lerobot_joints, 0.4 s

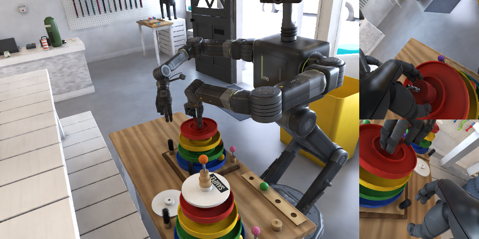R joints 91 64 -98 95 115 -52 -47, 480 -273 203, 0 0 -100, 40 92 0, 49, tips 15 15 124, 23 79 125, 6 79 125, -10 41 66, -21 39 60. L joints 91 11 -94 86 111 -56 -40, 401 -112 224, 0 1 -100, 30 95 1, 49, tips 15 -15 125, 24 -79 126, 6 -79 126, -10 -40 62, -21 -39 56. Torso joints 295. Base. Camera 890 880 845, -33 -82 -48, -90 42 -10
{"right_j1.pos": 91.0, "right_j2.pos": 64.0, "right_j3.pos": -98.1, "right_j4.pos": 94.6, "right_j5.pos": 114.9, "right_j6.pos": -52.2, "right_j7.pos": -46.7, "right_grip.pos": 51, "right_thumb_x.pos": 15.1, "right_thumb_y.pos": 14.6, "right_thumb_z.pos": 124.4, "right_index_x.pos": 23.4, "right_index_y.pos": 78.7, "right_index_z.pos": 125.5, "right_middle_x.pos": 6.0, "right_middle_y.pos": 79.2, "right_middle_z.pos": 125.3, "right_ring_x.pos": -9.9, "right_ring_y.pos": 40.7, "right_ring_z.pos": 66.0, "right_little_x.pos": -21.0, "right_little_y.pos": 38.7, "right_little_z.pos": 59.5, "left_j1.pos": 90.5, "left_j2.pos": 11.4, "left_j3.pos": -93.7, "left_j4.pos": 86.3, "left_j5.pos": 111.1, "left_j6.pos": -56.0, "left_j7.pos": -40.3, "left_grip.pos": 51, "left_thumb_x.pos": 15.0, "left_thumb_y.pos": -14.9, "left_thumb_z.pos": 124.6, "left_index_x.pos": 23.7, "left_index_y.pos": -78.6, "left_index_z.pos": 125.6, "left_middle_x.pos": 6.1, "left_middle_y.pos": -78.5, "left_middle_z.pos": 125.6, "left_ring_x.pos": -9.7, "left_ring_y.pos": -39.9, "left_ring_z.pos": 61.8, "left_little_x.pos": -21.2, "left_little_y.pos": -39.0, "left_little_z.pos": 55.7, "t1.pos": 295.2, "forward.pos": 0.0, "left.pos": 0.0, "turn_left.pos": 0.0}

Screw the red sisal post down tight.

{"right_j1.pos": 90.8, "right_j2.pos": 63.9, "right_j3.pos": -98.2, "right_j4.pos": 94.4, "right_j5.pos": 115.0, "right_j6.pos": -52.2, "right_j7.pos": -46.8, "right_grip.pos": 51, "right_thumb_x.pos": 15.2, "right_thumb_y.pos": 14.6, "right_thumb_z.pos": 124.3, "right_index_x.pos": 23.4, "right_index_y.pos": 78.2, "right_index_z.pos": 125.4, "right_middle_x.pos": 6.0, "right_middle_y.pos": 79.6, "right_middle_z.pos": 125.2, "right_ring_x.pos": -10.1, "right_ring_y.pos": 40.4, "right_ring_z.pos": 66.2, "right_little_x.pos": -21.4, "right_little_y.pos": 38.7, "right_little_z.pos": 59.7, "left_j1.pos": 102.2, "left_j2.pos": 13.6, "left_j3.pos": -107.9, "left_j4.pos": 101.5, "left_j5.pos": 84.6, "left_j6.pos": -37.2, "left_j7.pos": 19.6, "left_grip.pos": 51, "left_thumb_x.pos": 15.1, "left_thumb_y.pos": -14.6, "left_thumb_z.pos": 124.6, "left_index_x.pos": 23.6, "left_index_y.pos": -78.8, "left_index_z.pos": 125.7, "left_middle_x.pos": 6.0, "left_middle_y.pos": -78.6, "left_middle_z.pos": 125.6, "left_ring_x.pos": -9.7, "left_ring_y.pos": -40.2, "left_ring_z.pos": 65.3, "left_little_x.pos": -21.4, "left_little_y.pos": -38.9, "left_little_z.pos": 58.7, "t1.pos": 295.7, "forward.pos": -0.1, "left.pos": 0.1, "turn_left.pos": 0.0}
